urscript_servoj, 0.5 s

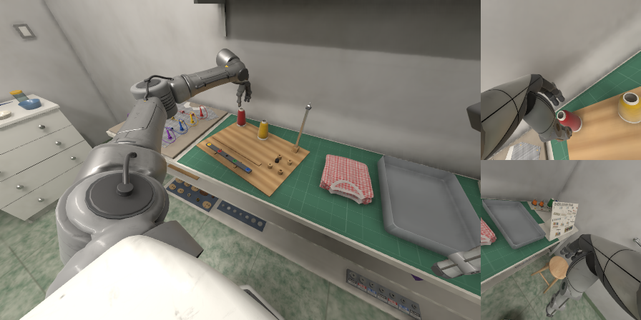R joints 133 59 -93 134 -68 102 -31, 349 -161 322, 0 0 -100, 54 -84 0, 104, tips 9 -10 133, 25 112 135, 7 113 135, -11 113 131. L joints 64 70 -55 71 73 -60 25, 777 556 176, -1 -1 -100, -99 -14 1, 56, tips 13 -15 134, 25 -87 135, 7 -87 136, -11 -44 71. Torso joints 650. Base. Camera 119 53 552, 56 45 -70, 62 -78 0
servoj([2.3253, 1.0363, -1.6199, 2.3384, -1.1947, 1.7759, -0.5430]) # right
rq_move(0) # right
set_thumb([0.009, -0.010, 0.133]) # right
set_index([0.025, 0.112, 0.135]) # right
set_middle([0.007, 0.113, 0.135]) # right
set_ring([-0.011, 0.113, 0.131]) # right
servoj([1.1190, 1.2247, -0.9572, 1.2356, 1.2747, -1.0448, 0.4424]) # left
rq_move(118) # left
set_thumb([0.013, -0.015, 0.134]) # left
set_index([0.025, -0.087, 0.135]) # left
set_middle([0.007, -0.087, 0.136]) # left
set_ring([-0.011, -0.044, 0.071]) # left
set_torso([0.650])
set_base([0.000, 0.000, 0.0000])

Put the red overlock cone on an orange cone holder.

servoj([2.3259, 1.0368, -1.6194, 2.3396, -1.1931, 1.7759, -0.5422]) # right
servoj([1.1343, 1.1075, -0.9599, 0.9431, 1.2888, -0.9772, 0.2944]) # left
set_base([0.000, 0.000, 0.0003])
